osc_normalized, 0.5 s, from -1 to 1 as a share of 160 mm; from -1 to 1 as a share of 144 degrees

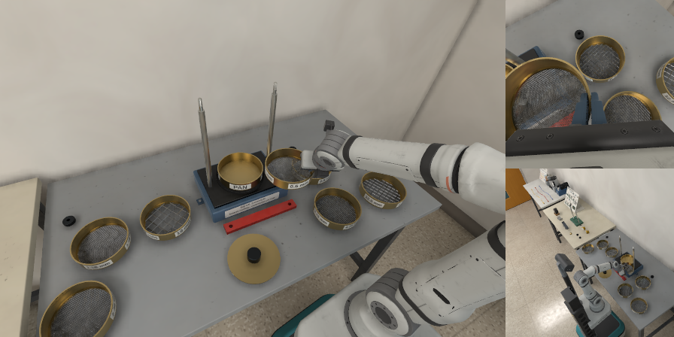R 451 -63 919, 47 -32 -83, -57 -82 -1, 5. Base. Camera 68 422 1489, 59 -40 -70, -53 -85 3

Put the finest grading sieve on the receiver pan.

[0.434, 0.543, 0.021, 0.003, 0.001, 0.011, 1.00, 0.000, 0.000, 0.000]
